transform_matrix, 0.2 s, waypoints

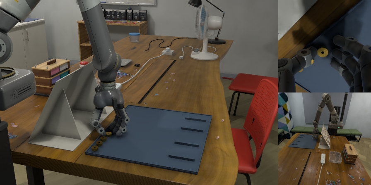R 256 -325 34, 0 0 -100, 74 -67 0, 31, tips 0 -28 176, 30 26 178, 0 26 178, -30 26 178. Base. Camera -765 -787 609, 89 30 -35, 32 -95 0
matrix: 0.675 0.738 0.000 0.256 0.738 -0.675 0.000 -0.325 -0.001 0.000 -1.000 0.034; gripper: 0.031; thumb: 0.000 -0.028 0.176; index: 0.030 0.026 0.178; middle: 0.000 0.026 0.178; ring: -0.030 0.026 0.178
base: 0.000 0.000 0.000

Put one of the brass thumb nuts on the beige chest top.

matrix: 0.675 0.738 0.001 0.256 0.738 -0.675 -0.001 -0.326 0.000 0.002 -1.000 0.031; gripper: 0.032; thumb: 0.000 -0.029 0.176
base: 0.000 0.000 -0.001
